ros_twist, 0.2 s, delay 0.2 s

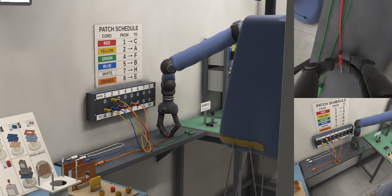R 746 -350 841, 0 0 -100, 96 27 0, 6, tips 0 -21 176, 15 6 177, -15 8 177. Base. Camera -636 1636 1481, 60 -78 -18, -79 -61 0

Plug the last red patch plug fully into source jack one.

twist: {linear: {x: -0.001, y: 0.001, z: 0.018}, angular: {x: 0.00, y: 0.00, z: 0.00}}
gripper: {position: 0.000}
thumb: {thumb_x: 0.000, thumb_y: 0.000, thumb_z: 0.000}
index: {index_x: 0.000, index_y: 0.000, index_z: 0.000}
middle: {middle_x: 0.000, middle_y: 0.000, middle_z: 0.000}
cmd_vel: {linear: {x: 0.000, y: 0.000}, angular: {z: 0.00}}
